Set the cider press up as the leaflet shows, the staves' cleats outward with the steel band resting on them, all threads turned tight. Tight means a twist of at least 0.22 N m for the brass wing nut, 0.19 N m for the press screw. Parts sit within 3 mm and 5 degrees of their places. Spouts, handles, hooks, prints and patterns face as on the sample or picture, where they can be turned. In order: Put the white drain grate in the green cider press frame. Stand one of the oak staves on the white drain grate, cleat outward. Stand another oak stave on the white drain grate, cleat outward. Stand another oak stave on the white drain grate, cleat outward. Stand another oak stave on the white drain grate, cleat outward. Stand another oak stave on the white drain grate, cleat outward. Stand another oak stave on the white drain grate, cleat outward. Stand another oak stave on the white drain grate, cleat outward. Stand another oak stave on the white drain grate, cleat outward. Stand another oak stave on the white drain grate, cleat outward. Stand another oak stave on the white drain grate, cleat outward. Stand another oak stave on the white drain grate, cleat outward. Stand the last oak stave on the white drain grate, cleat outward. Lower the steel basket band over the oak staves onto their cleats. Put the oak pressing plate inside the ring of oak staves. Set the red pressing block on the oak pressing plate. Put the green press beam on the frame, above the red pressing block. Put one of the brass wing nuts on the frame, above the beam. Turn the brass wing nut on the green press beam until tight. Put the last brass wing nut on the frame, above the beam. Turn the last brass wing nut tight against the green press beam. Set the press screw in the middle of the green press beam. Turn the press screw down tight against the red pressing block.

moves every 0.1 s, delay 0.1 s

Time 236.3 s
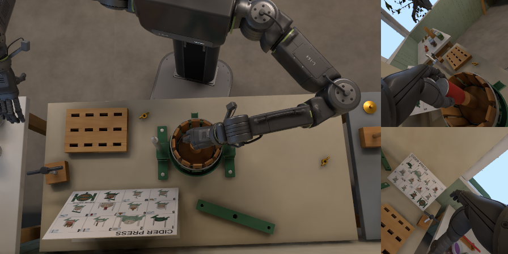C578 R377725317501599490511490401081t513469589i518610590m503611591r490611588l474606569e369714412 L505755293501600500600499504037t512482606i520433605m502432604r491466555l482467550e598715314

hold
hold
hold
hold
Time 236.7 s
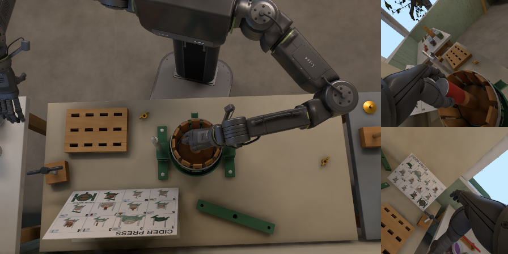C578 R377725317501599490511490401081t513469589i518610590m503611591r490611588l474606569e369714412 L504757293500600500600500504037t512482606i520433605m502432604r491466555l482467550e598716313

L500501501
L500502501501500498500
L499504502502500497500
L499505502
L500507501
L501507501
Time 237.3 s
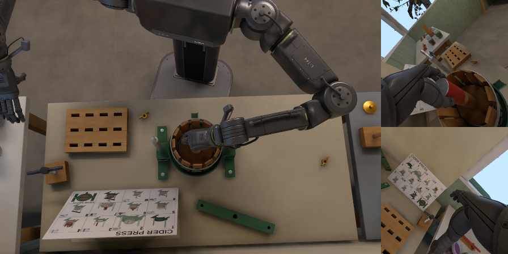C578 R377725317501599490511490401081t513469589i518610590m503611591r490611588l474606569e369714412 L504758293503600501600497504037t512482606i520433605m502432604r491466555l482467550e597716312

L501508501
L501508501
L500508501
L500508501
